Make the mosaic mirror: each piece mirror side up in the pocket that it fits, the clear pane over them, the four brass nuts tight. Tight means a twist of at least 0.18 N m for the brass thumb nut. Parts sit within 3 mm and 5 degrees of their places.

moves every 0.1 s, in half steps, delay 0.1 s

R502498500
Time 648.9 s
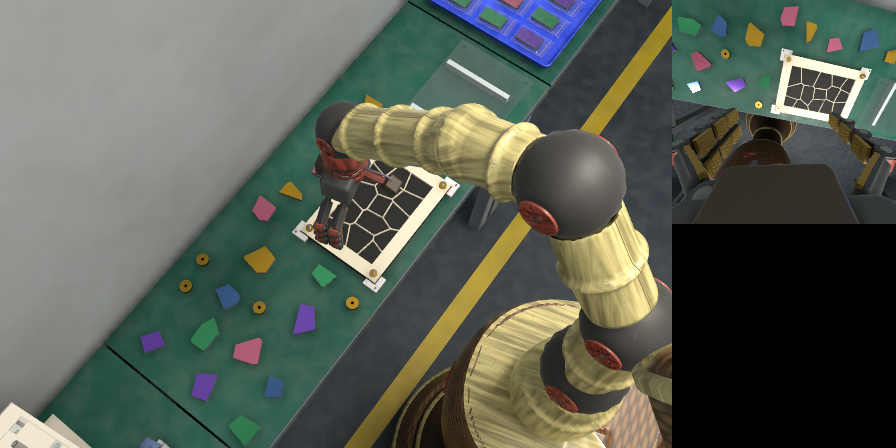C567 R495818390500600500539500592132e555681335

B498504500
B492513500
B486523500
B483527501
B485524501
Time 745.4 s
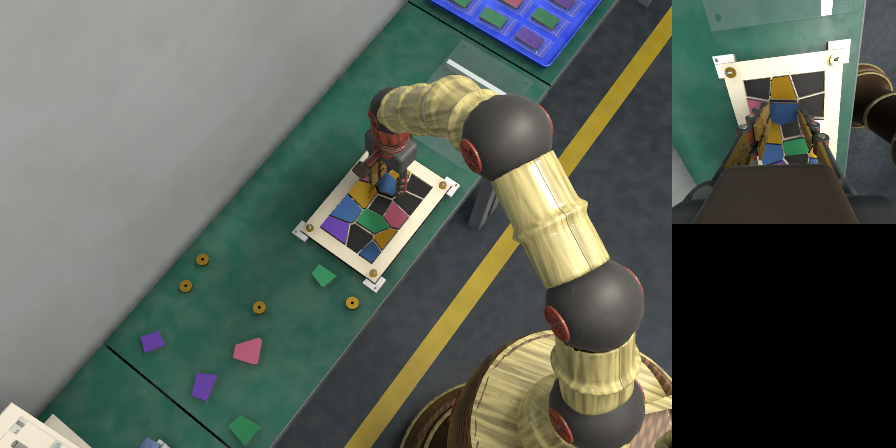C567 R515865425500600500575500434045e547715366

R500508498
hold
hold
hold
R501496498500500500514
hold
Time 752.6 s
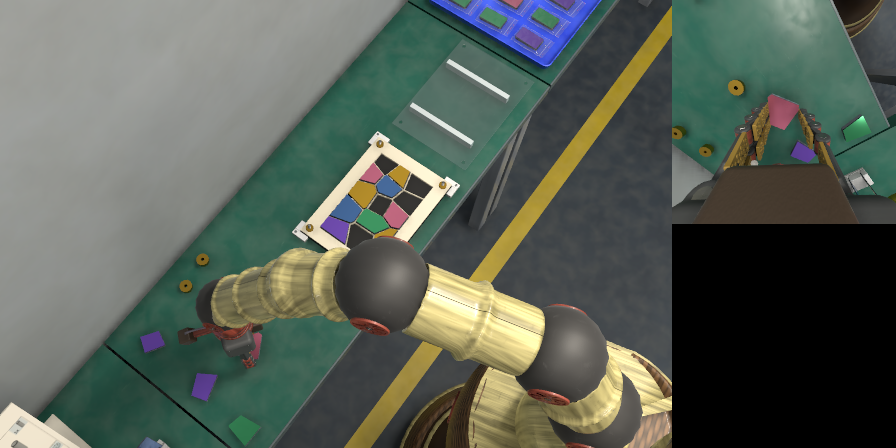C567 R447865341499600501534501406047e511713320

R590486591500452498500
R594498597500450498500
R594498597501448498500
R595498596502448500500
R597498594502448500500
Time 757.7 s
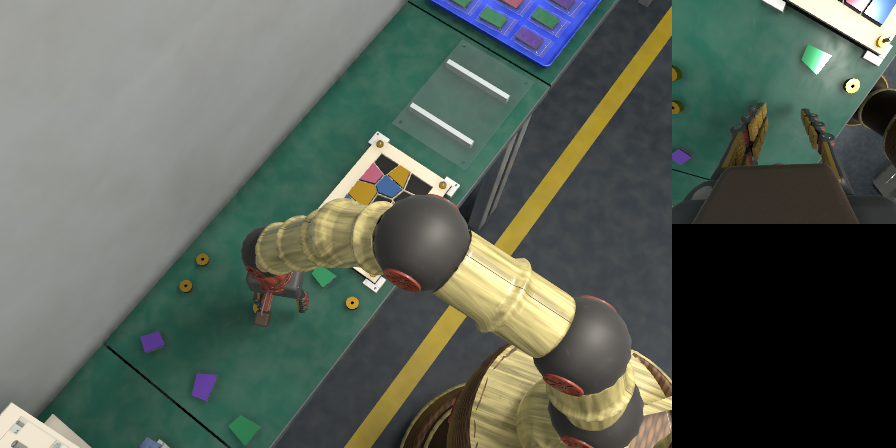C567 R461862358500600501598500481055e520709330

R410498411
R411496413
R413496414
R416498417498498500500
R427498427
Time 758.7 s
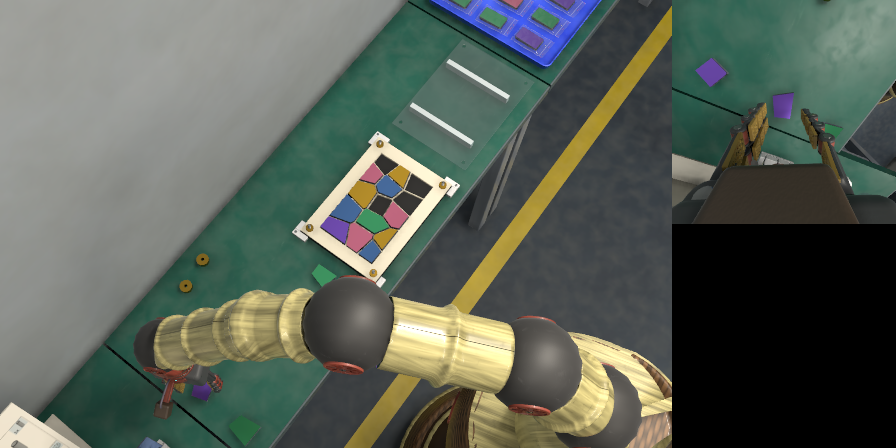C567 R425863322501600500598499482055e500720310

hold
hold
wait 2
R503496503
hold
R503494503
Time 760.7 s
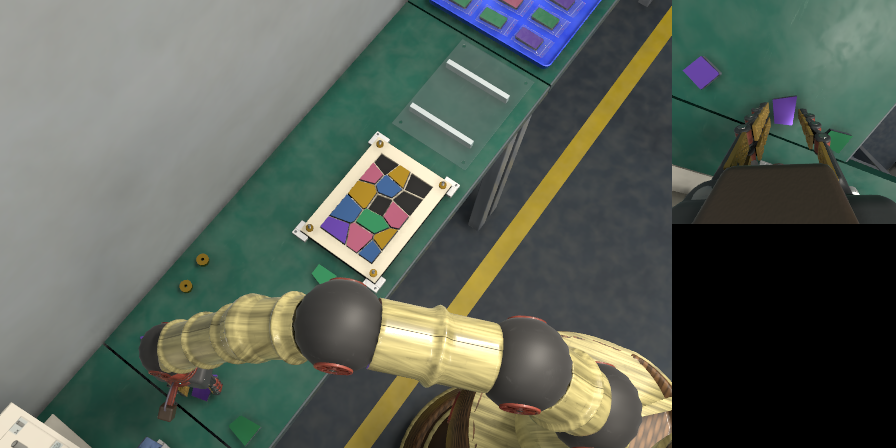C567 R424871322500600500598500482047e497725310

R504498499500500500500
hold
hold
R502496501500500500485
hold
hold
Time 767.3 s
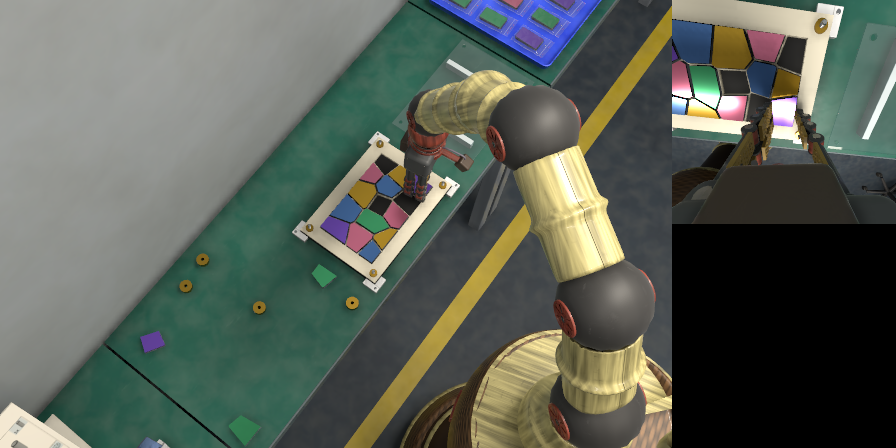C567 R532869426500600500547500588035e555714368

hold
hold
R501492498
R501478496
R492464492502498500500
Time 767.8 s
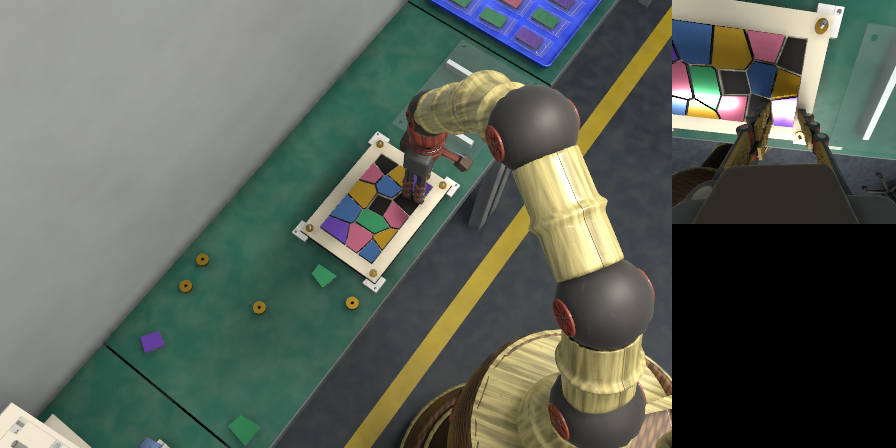C567 R532869426500600500547500588044e555714368

R456466470500490500500
R419478446500484500500
R396488435500480500500
R388494430500480500500
R388498430500480500500
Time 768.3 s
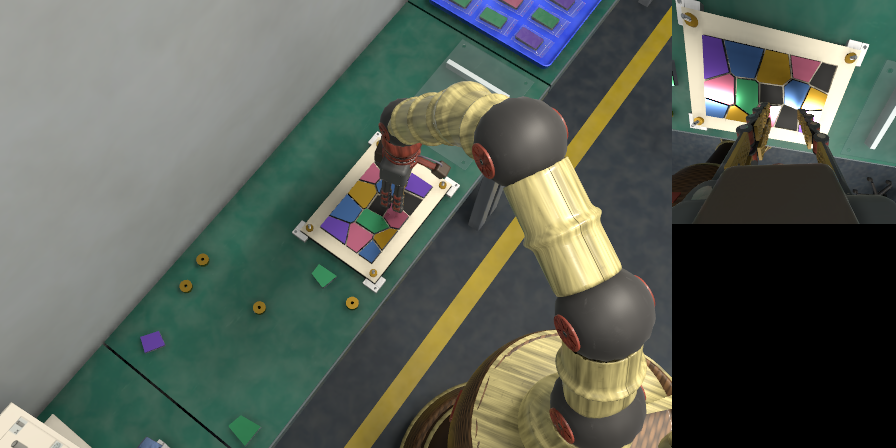C567 R517862417500600501538500593044e548710360

R388498430498478500500
R388496430499478502500
R388496430499478502500
R388496428499478502500
R386496429499480502500
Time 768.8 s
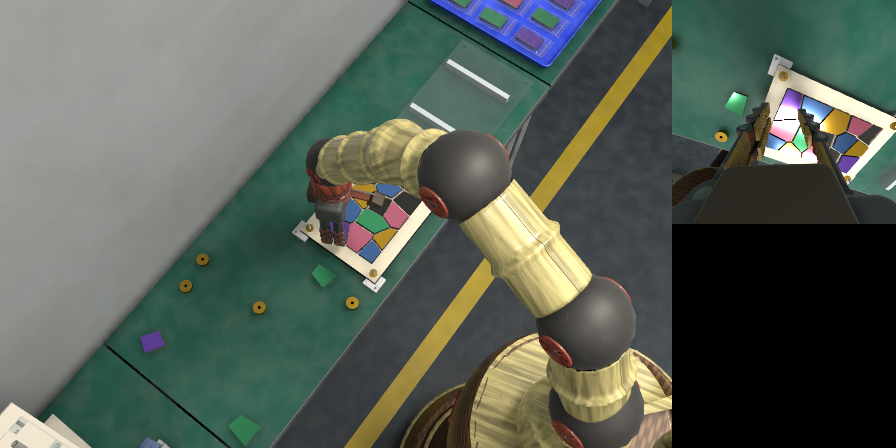C567 R489862400501600501521499598044e531711350

R386496431500480502500
R388498430499478502500
R388498430499478502500
R386496431499478502500
R386496431499478502500
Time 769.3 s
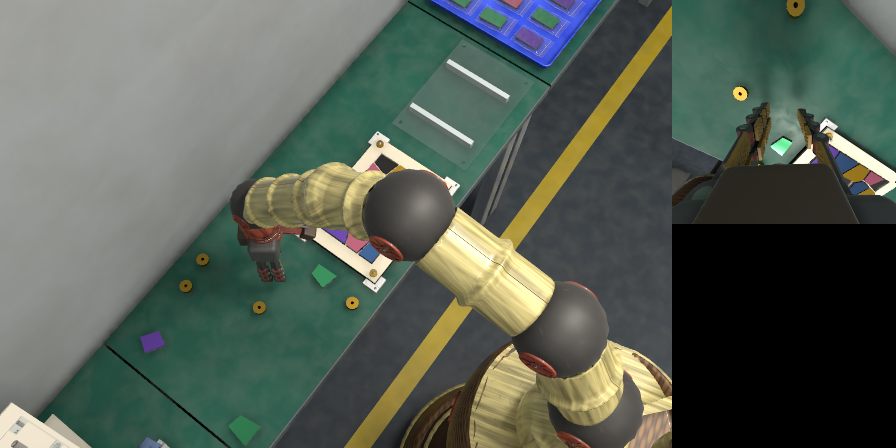C567 R455862379501600501499499600044e515716340

R386498431499480502500
R388498430499480502500
R389496432500478502500
R389496432500478502500
R392496436499480502500
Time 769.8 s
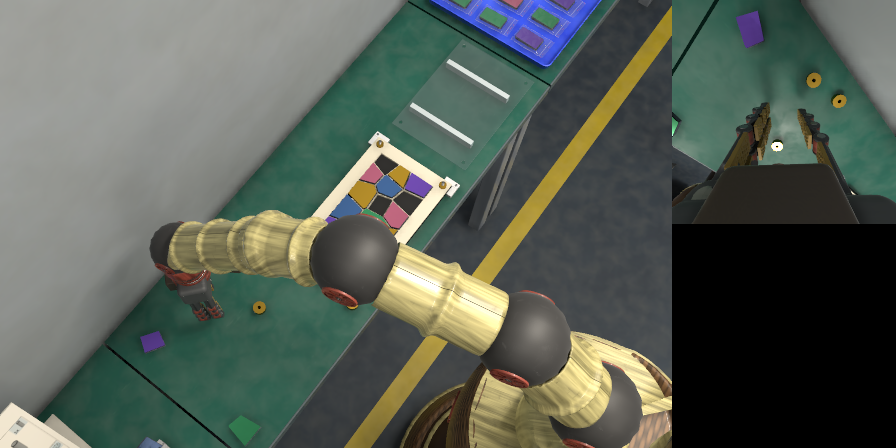C567 R427863362501600500481500598044e500726329

R406498443499482502500
R423498455499486502500
R449496469499490502500
R471494482499494502500
R488496495
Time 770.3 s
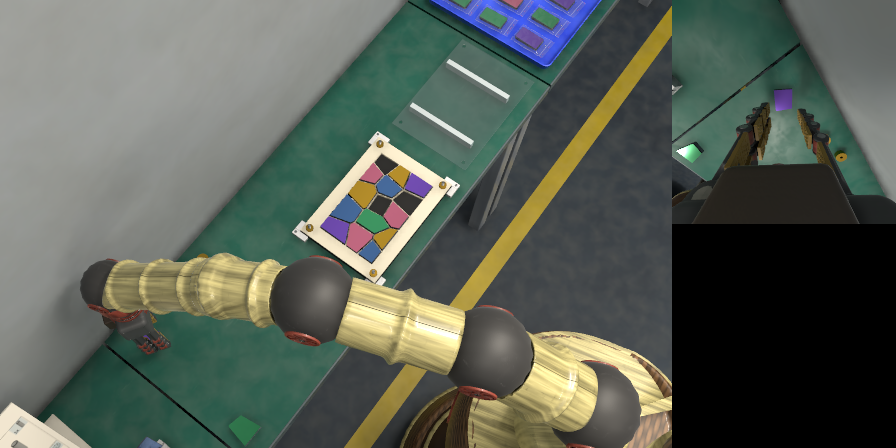C567 R401863346501600500465500594044e488738322

hold
R504498501
hold
hold
hold
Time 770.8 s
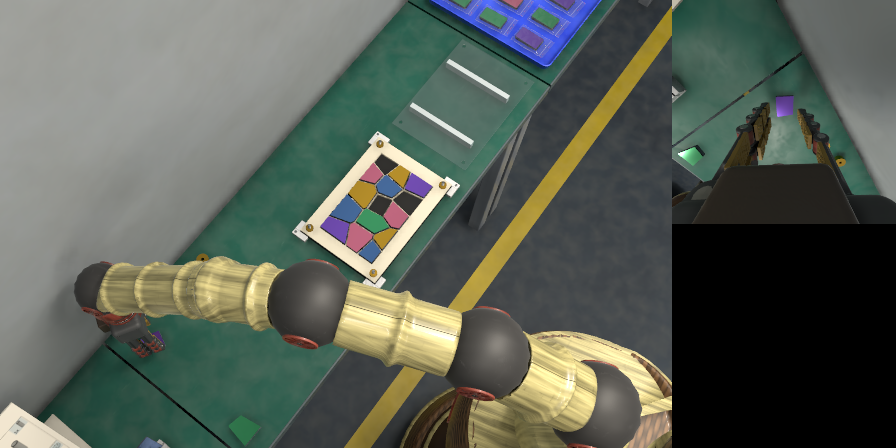C567 R399863345500600500464500593044e487739321

R504496501
R505496503
R505496503
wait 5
R502508501
R502520501
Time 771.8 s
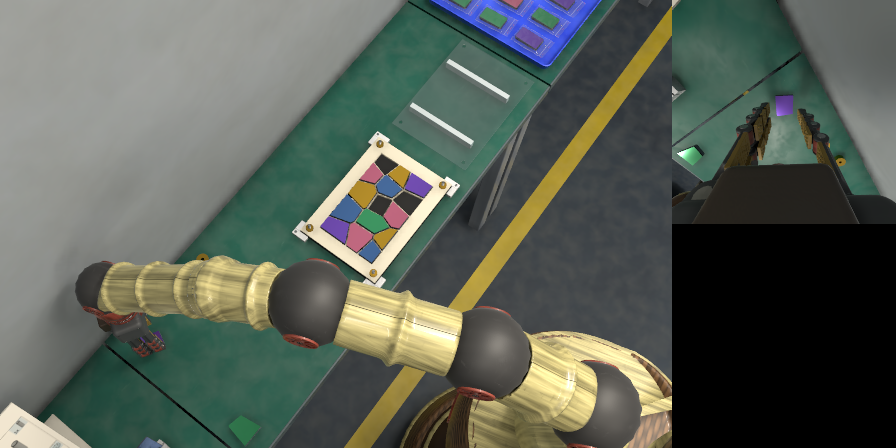C567 R399863345500600500464500593044e487739322

R504532501
R502534501
R502526501
R502514501
hold
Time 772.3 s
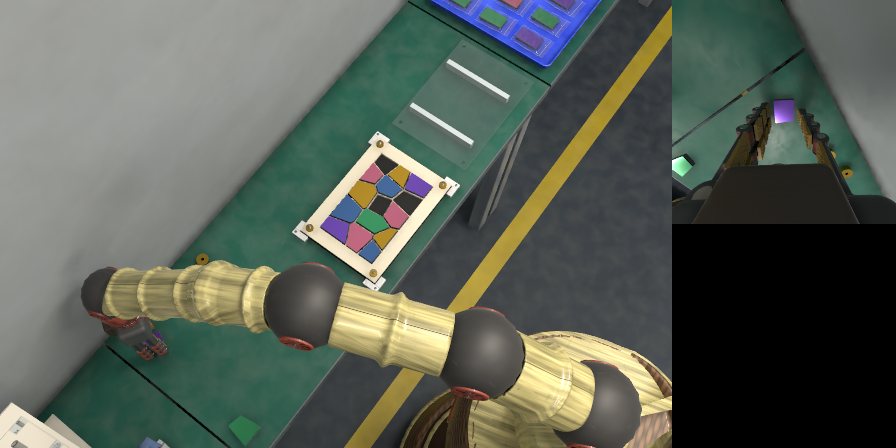C567 R399871345501600500464500593044e485744322

hold
hold
hold
R502498500500500500485
hold
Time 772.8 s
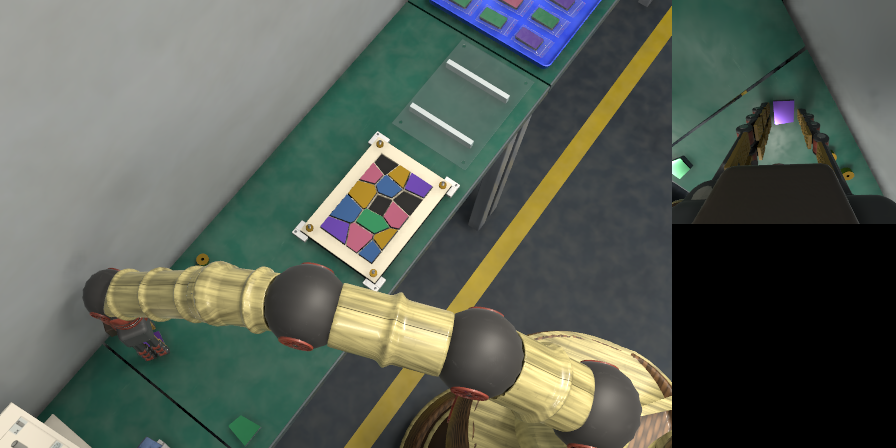C567 R399872345500600500464500593044e485745322

hold
R504494501
hold
hold
R502494501
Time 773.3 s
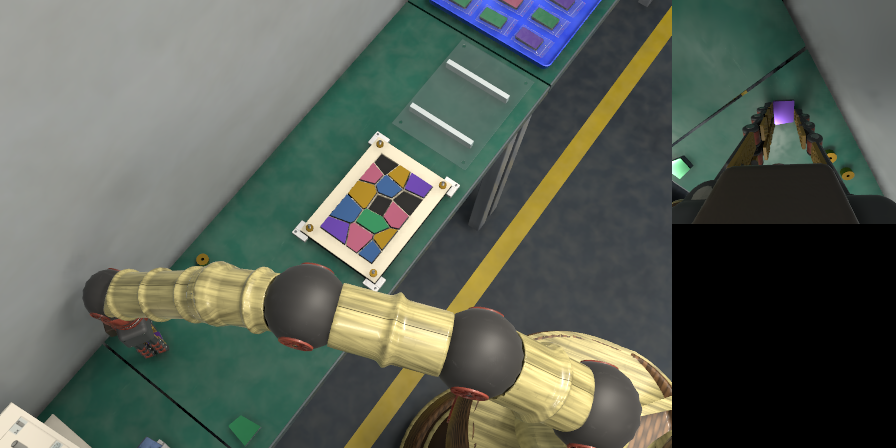C567 R399872345500600500464500593032e485745322

R502480501
R507462504500500502496
R533448519500494502500
R565448538500490500500
R590464556500486498500
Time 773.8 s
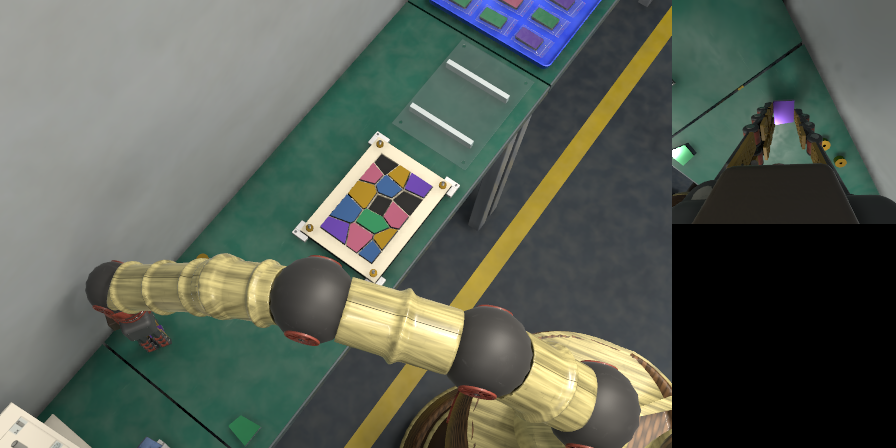C567 R402866347500600501462499593032e488738323

R606486565500482498500
R612498570500482498500
R612498570500482498500
R612496570500480498500
R612496570500480498500
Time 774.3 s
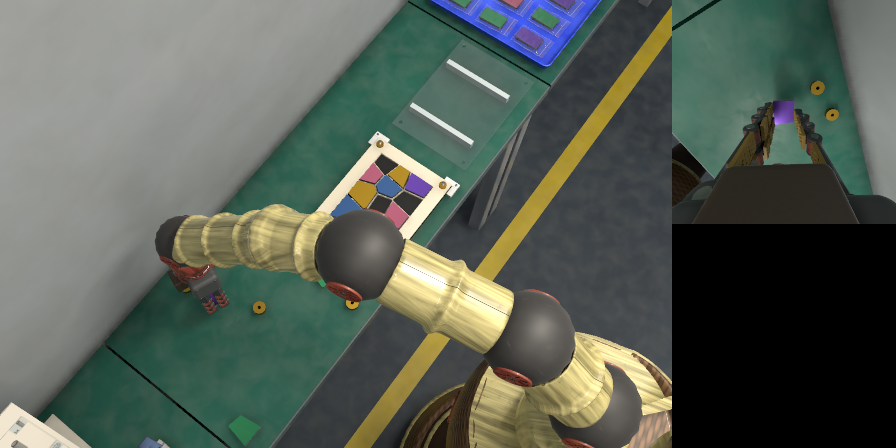C567 R432861366499600500447500585032e503723332

R612496570500482498500
R614498569501482498500
R614498569502482500500
R612496570502482500500
R612496570500482498500
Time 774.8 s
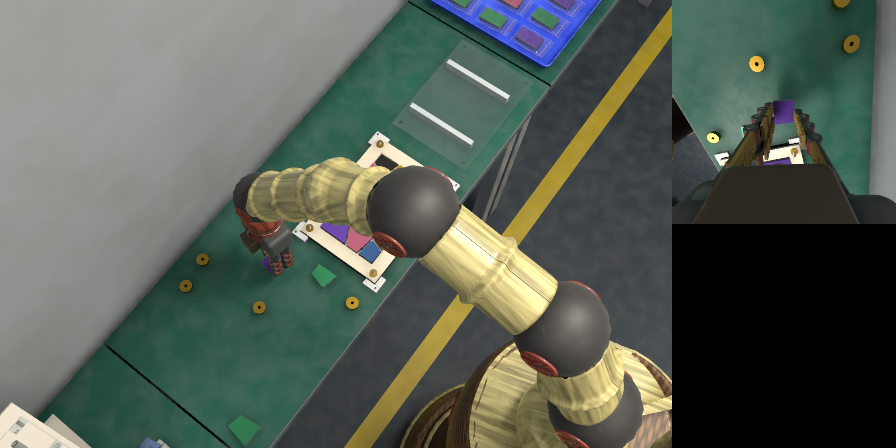C567 R458861383499600500434499575032e518715342

R610496570500480498500
R609498568501480498500
R611498568501482498500
R609498568502482500500
R606500565502482500500
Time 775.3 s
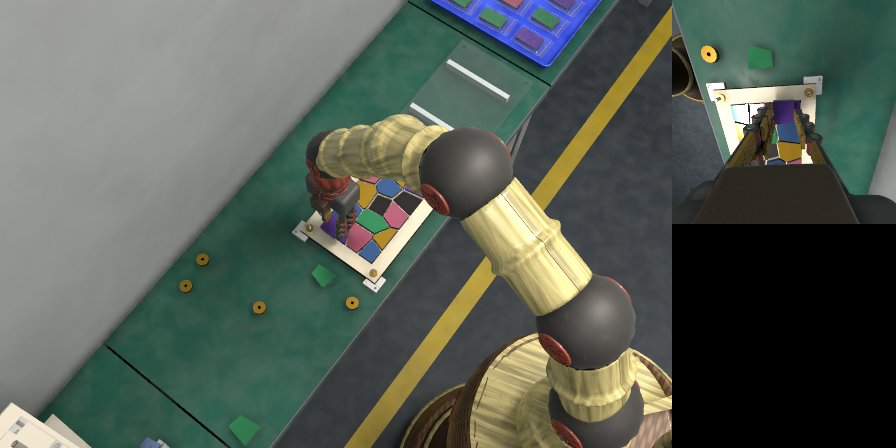C567 R491861404499600499421500561032e534711352

R592508556501484498500
R574514544501488498500
R548514529501492498500
R529508518
R514500507502498500500
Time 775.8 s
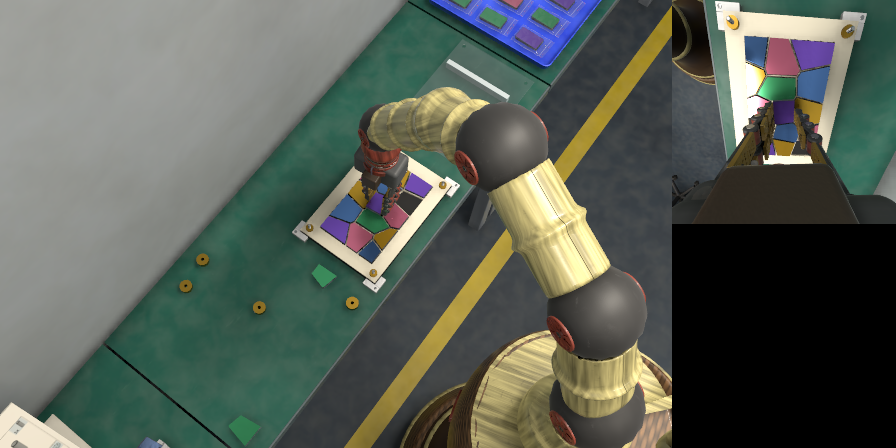C567 R511865417500600499414500552032e545712361

hold
R500496498
hold
hold
hold
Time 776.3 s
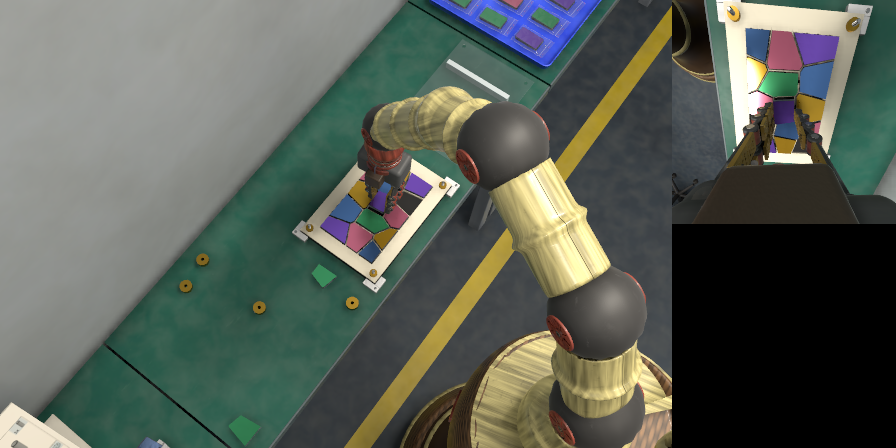C567 R512865417500600500414500551032e545712361

R499496496
hold
R499496496
hold
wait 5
R501500498
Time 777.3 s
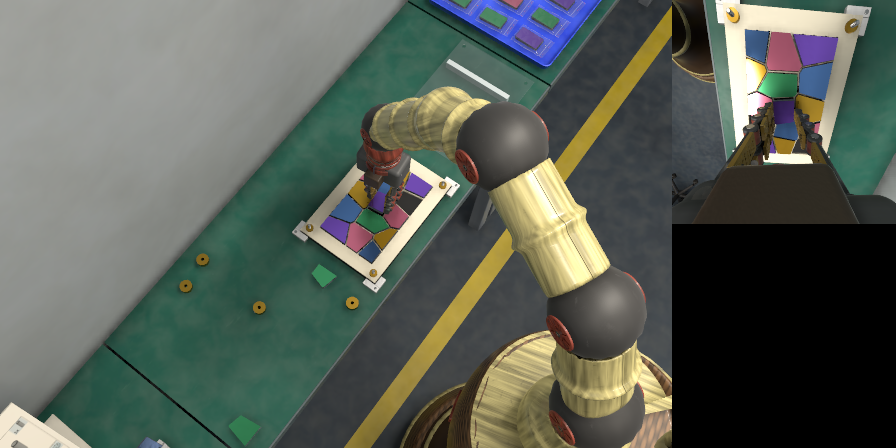C567 R512865417500600500414500551032e545712361

R502504500
R502506500
R500506500
R501506498
hold
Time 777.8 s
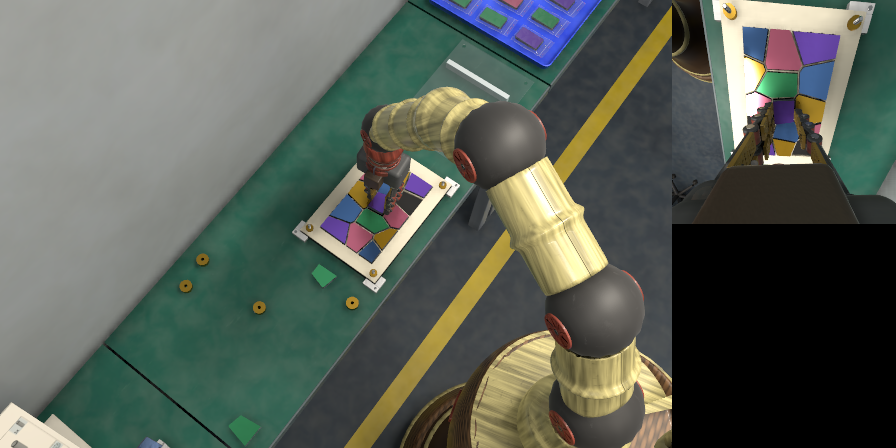C567 R512867417500600500414500551032e545714362

R501498498
hold
hold
R500496498500500500528
hold
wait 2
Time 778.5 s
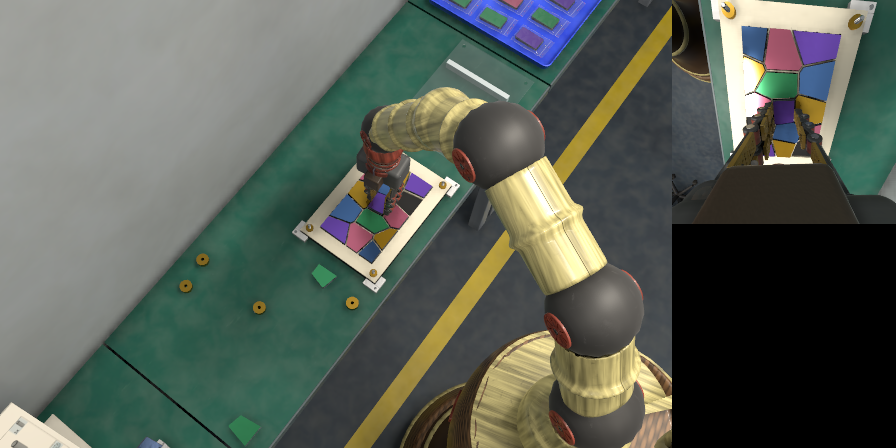C567 R512867417500600500414500551032e544714363

hold
hold
hold
R501498498
R501490496
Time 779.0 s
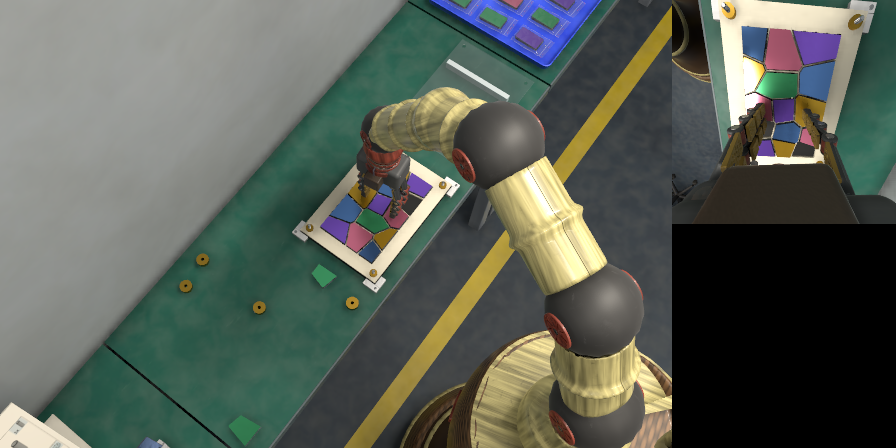C567 R512867417500600500414500551060e544714363

R498474492
R485466471
R464476435500502500500
R448488404500504498500
R439494393
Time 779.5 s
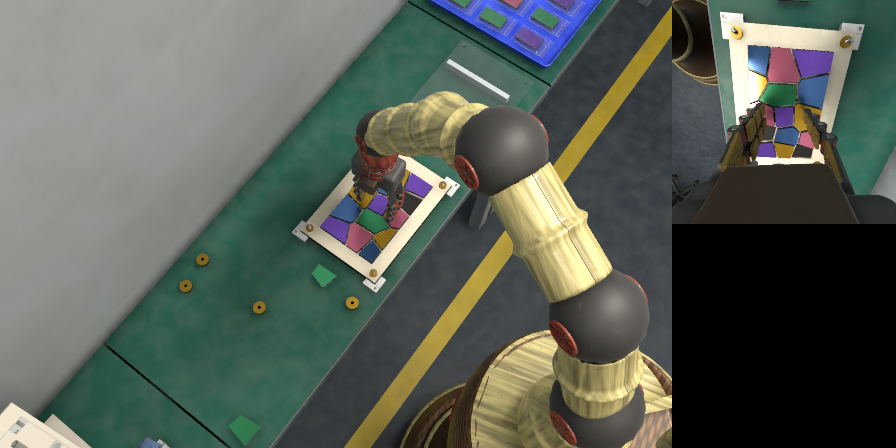C567 R508863411500600500414500552060e543710357

R436496390500504500500
R438498389
R438498389499504502500
R436498390
R436498390498504500500
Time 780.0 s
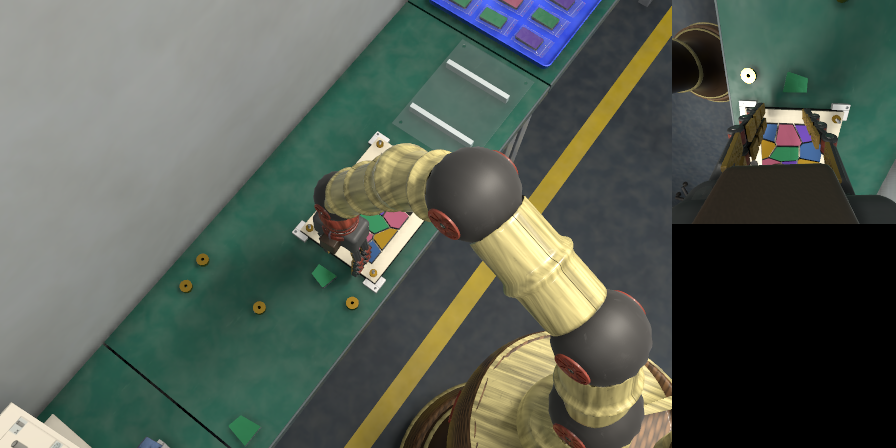C567 R491862382500600501416500555060e534706342

R436496390
R438498389498504500500
R438498389
R438498389498504500500
R437498392
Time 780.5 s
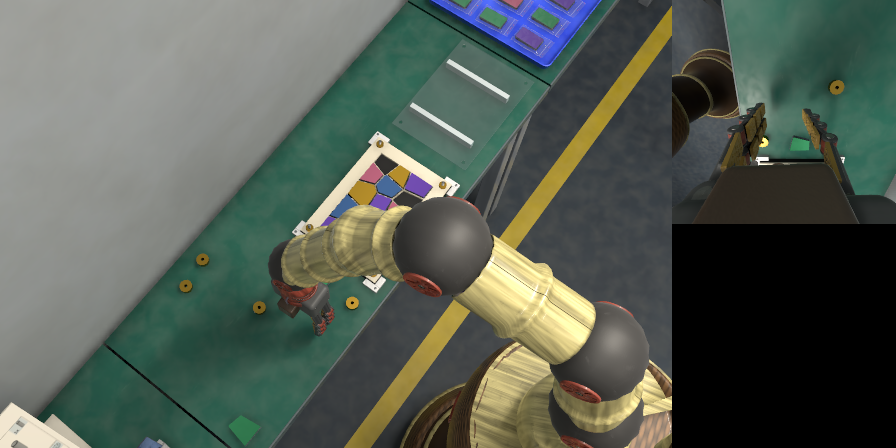C567 R475862355501600501418500557060e524705326

R437498392497504503500
R437498392497504503500
R437496392
R437496394498504500500
R441496403
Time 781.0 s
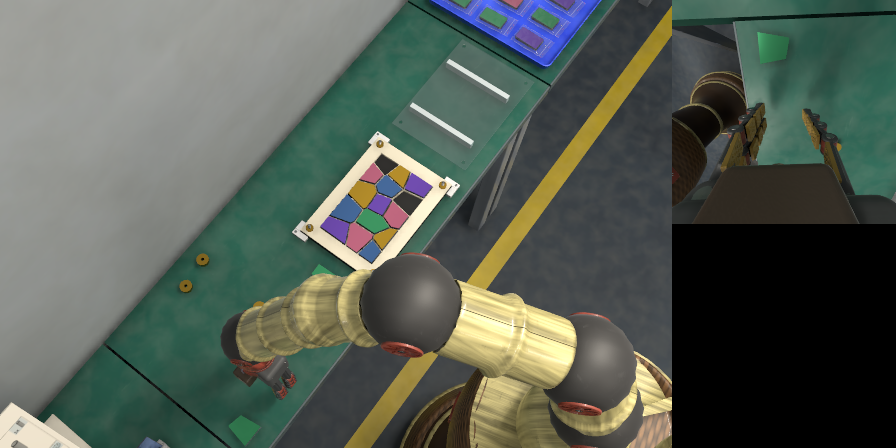C567 R456863322501600501420500560060e515707310

R453498419
R465498441497502503500
R478496462
R489496480
R497496495
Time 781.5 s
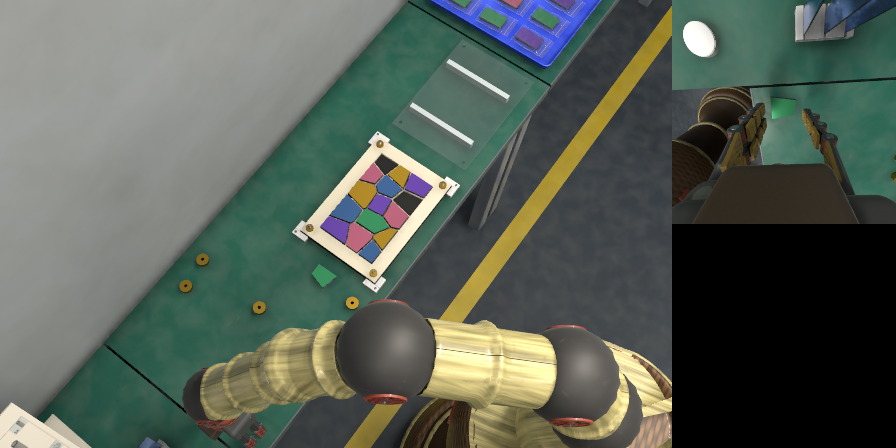C567 R444863303500600501421500562060e509711299

hold
hold
R502498501500500500500
hold
hold
hold
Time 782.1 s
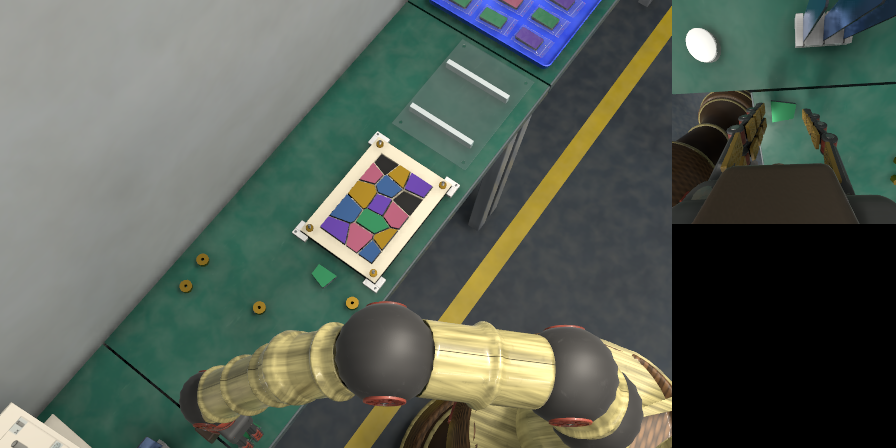C567 R443863302500600500421500562060e509711299

hold
R505496503
hold
hold
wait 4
R504508501
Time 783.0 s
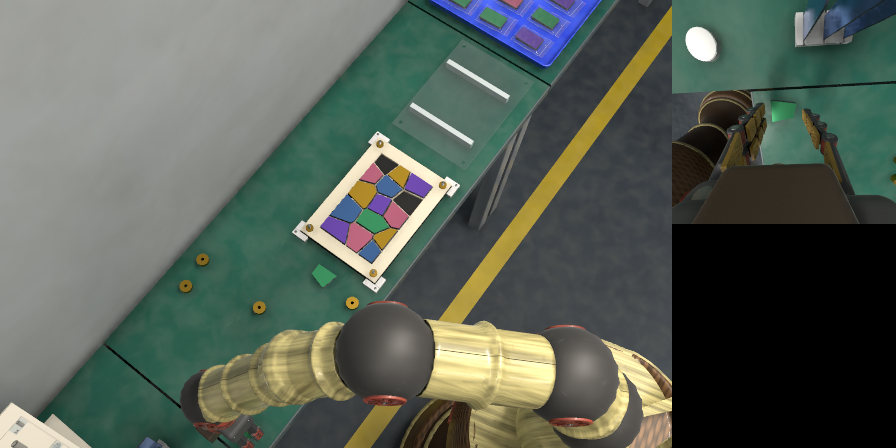C567 R443863302500600500421500562060e509711299

R504522501
R502532501
R500534500
R502526500
R504514501
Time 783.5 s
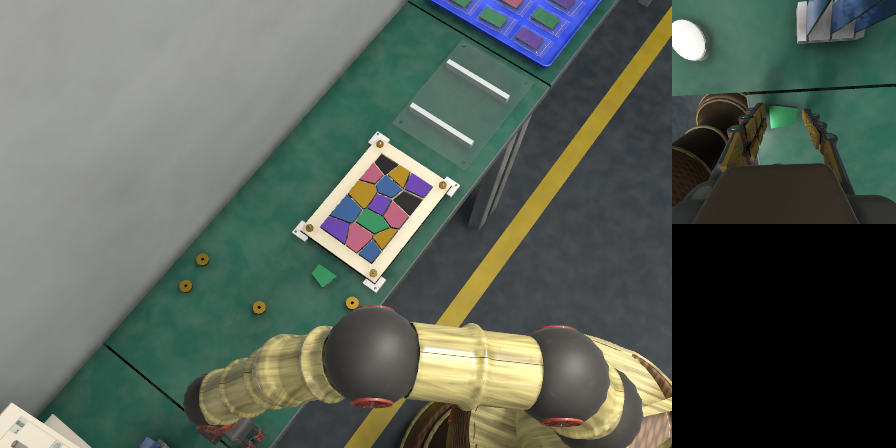C567 R443870302500600500421500562060e506715299

R502502501
hold
hold
R502498500500500500485
hold
R502496501
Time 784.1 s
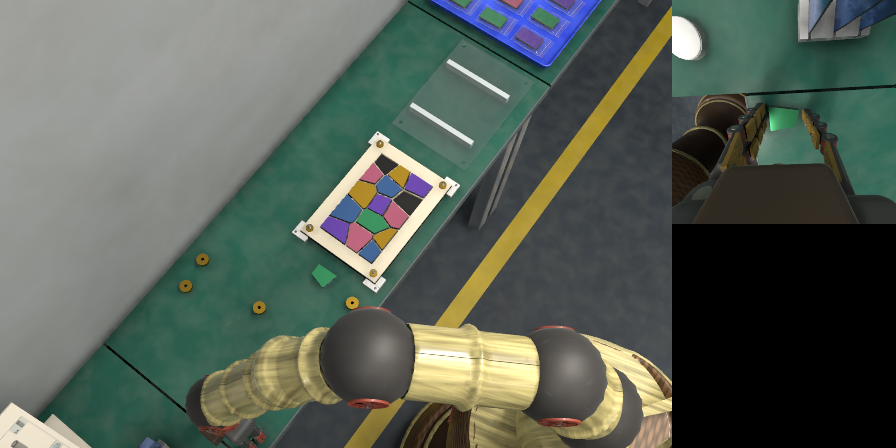C567 R444872302500600500421500562060e505717299

hold
hold
hold
hold
hold
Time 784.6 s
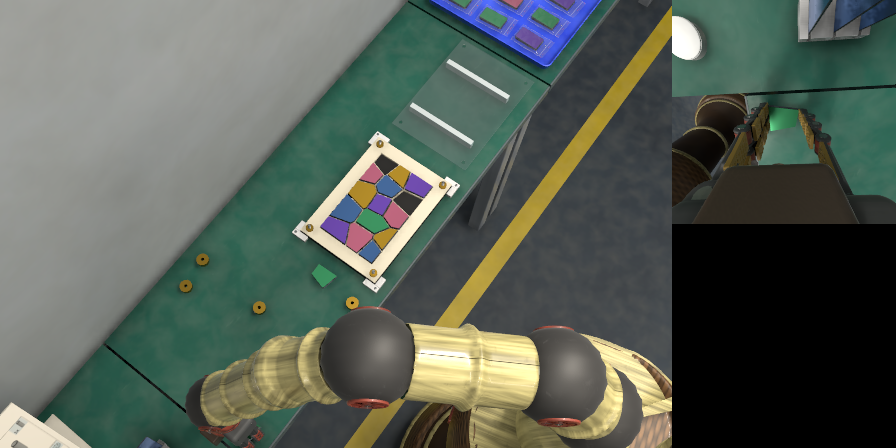C567 R444872302500600500421500562048e505717299

R502486500500500500496
R502468500
R515452519
R537448551
R559458580
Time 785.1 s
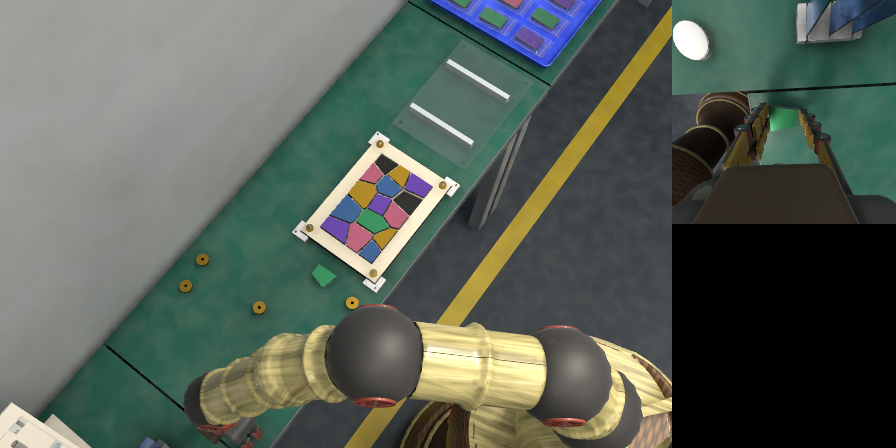C567 R444866303500600501421500562048e508713300

R572478600
R578494609
R580500610
R580498610
R581498612
